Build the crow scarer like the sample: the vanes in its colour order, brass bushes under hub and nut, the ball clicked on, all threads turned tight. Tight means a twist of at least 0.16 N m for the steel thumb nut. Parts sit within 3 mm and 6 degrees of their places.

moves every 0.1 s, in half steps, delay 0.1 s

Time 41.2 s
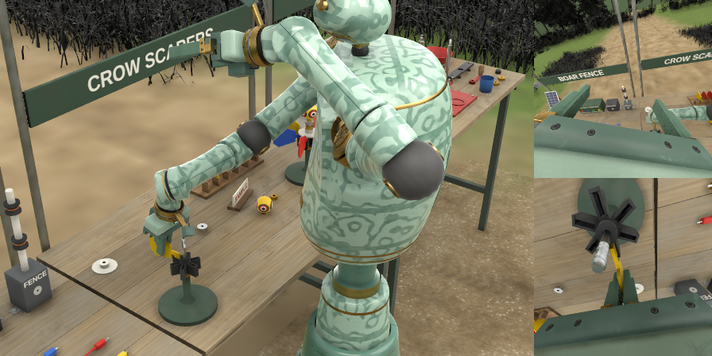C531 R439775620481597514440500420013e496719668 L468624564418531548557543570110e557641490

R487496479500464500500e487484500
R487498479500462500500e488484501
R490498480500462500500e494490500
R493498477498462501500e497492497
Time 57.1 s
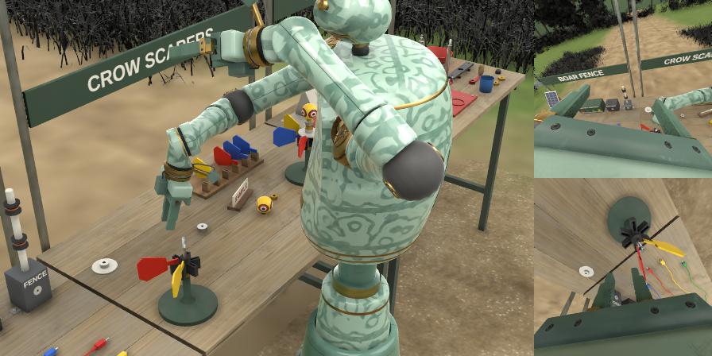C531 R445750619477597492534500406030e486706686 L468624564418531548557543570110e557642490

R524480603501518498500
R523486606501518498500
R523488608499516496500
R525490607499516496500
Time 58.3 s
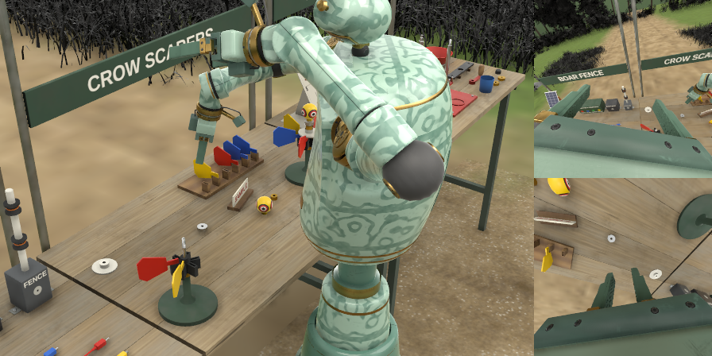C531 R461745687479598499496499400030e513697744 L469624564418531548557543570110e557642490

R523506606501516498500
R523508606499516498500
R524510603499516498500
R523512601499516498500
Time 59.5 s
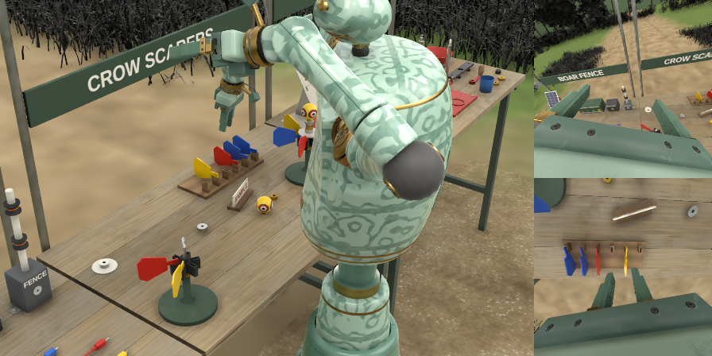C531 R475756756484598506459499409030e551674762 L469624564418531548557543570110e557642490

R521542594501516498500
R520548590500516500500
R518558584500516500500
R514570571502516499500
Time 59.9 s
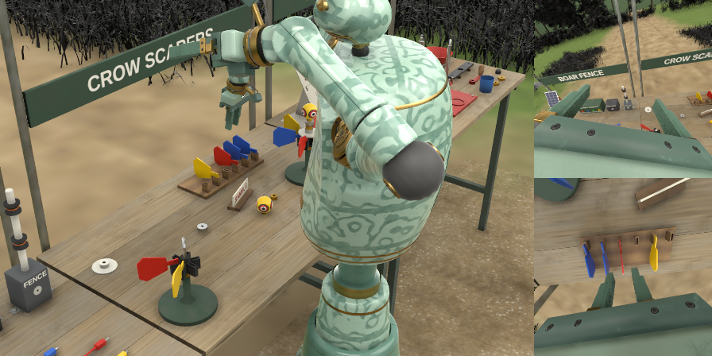C531 R480767778486599508447499415030e550677761 L469624564418531548557543570110e557642490

R511578559501518498500
R507570540499514498500
R504554522500510500500
R502528508
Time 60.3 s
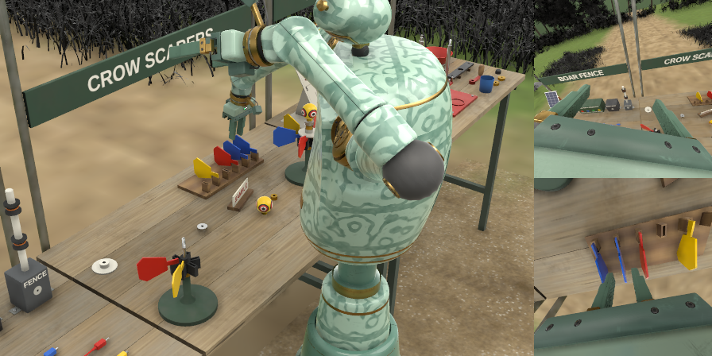C531 R482782788488599509438499421030e545688759 L468624564418531548557543570110e557642490

hold
R499500498
hold
hold
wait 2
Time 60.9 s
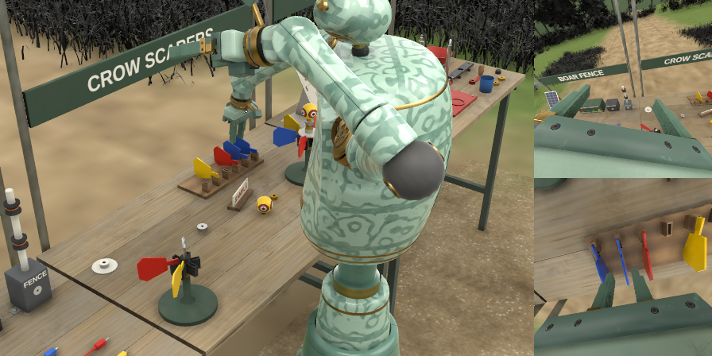C531 R482784788488599509438500422030e544689759 L469624564418531548557543570110e557642490

R499500498
hold
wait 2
R498518501
R495540504
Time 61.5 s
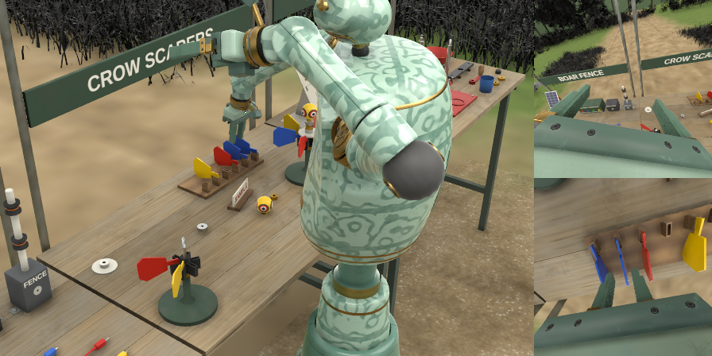C531 R482784788488599509438500422030e543690758 L469624564418531548557543570110e557641490

R493550504
R491550505
R493548504502498499500
R495540504502498501485
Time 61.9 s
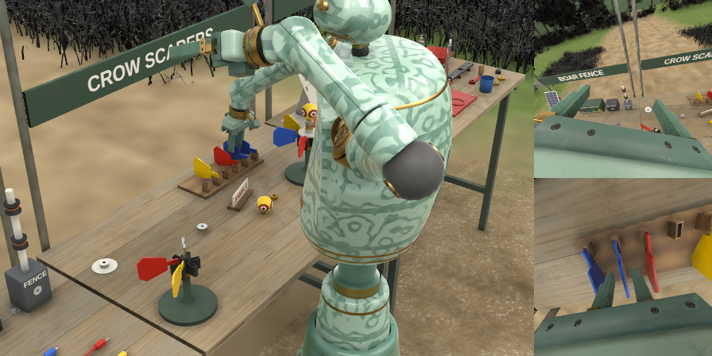C531 R481794789488599509438499422030e539697755 L468624564418531548557543570110e557642490

R496526501
R500514500
hold
R501500502
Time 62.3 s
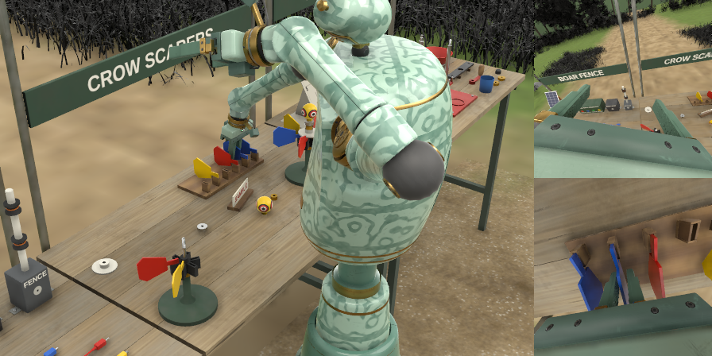C531 R480801789487599510439500421015e536703752 L468624564418531548557543570110e557642490

R501498502500500500485
hold
R500496500
R500476500
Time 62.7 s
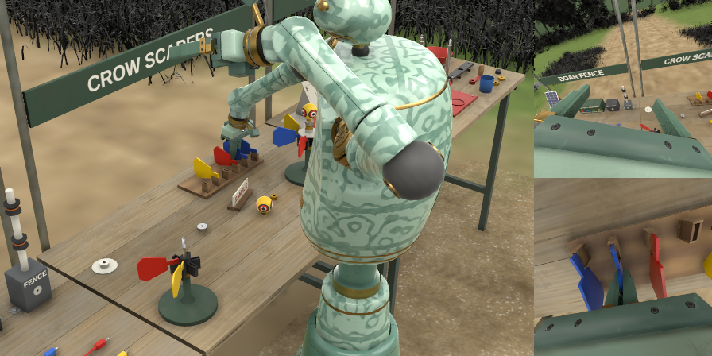C531 R480800790487599510439500421003e536703752 L469624564418531548557543570110e557642490

R499454498
R500440492
R497436482
R492426465
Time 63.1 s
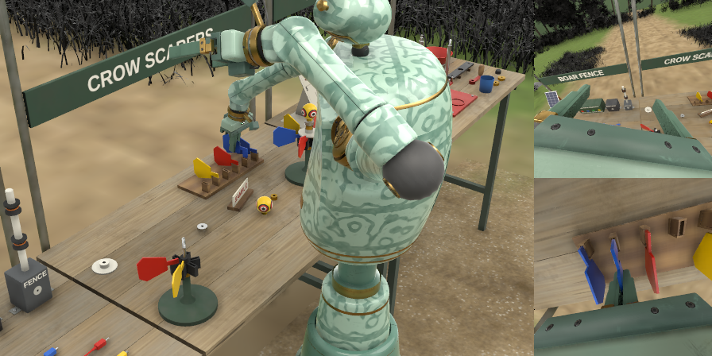C531 R480792789487599510439500421003e540696756 L469624564418531548557543570110e557641490

R486420444
R480426425
R476440411
R476452403500500500500
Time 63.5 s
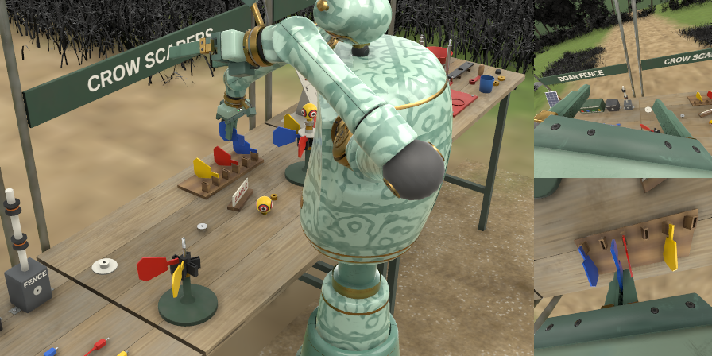C531 R477776778487599510438500421003e545685760 L469624564418531548557543570110e557641490

R475460399
R474466397
R472470398e473510493
R472474396500500500500
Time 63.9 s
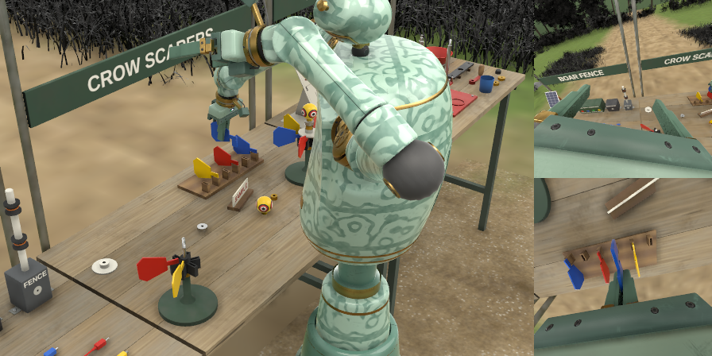C531 R471766753487599511438500421003e543684760 L469624564418531548557543570110e557641490

R471478394
R473482393
R473484393501500502500
R475486393
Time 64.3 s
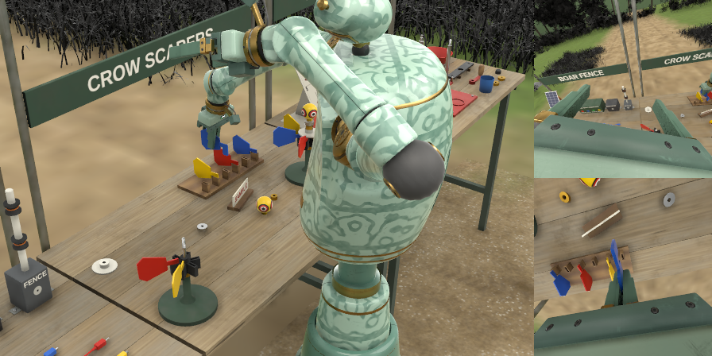C531 R465761733487599511438500421003e536689757 L469624564418531548557543570110e557641490

R475486393
R473488393
R473490395
R473492395
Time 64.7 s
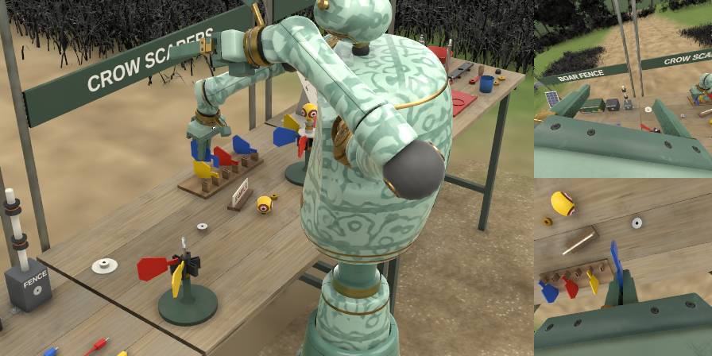C531 R459758709486598511438500421003e522696749 L469624564418531548557543570110e557641490

R475494393
R475494395501500502500
R475496395
R475498393
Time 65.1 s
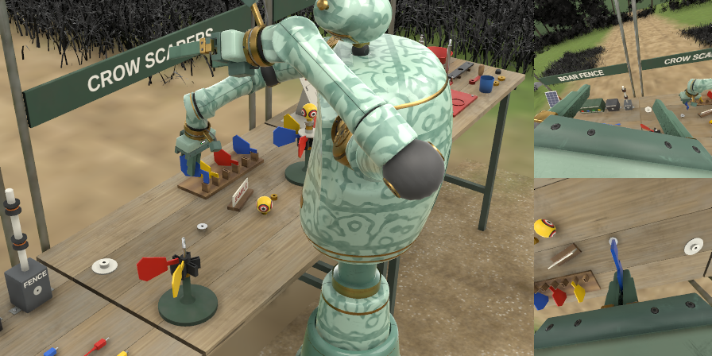C531 R453757682485598512438500421003e503702731 L468624564418531548557543570110e557641490

R475498395
R477500394499500502500
R479502392
R477504392
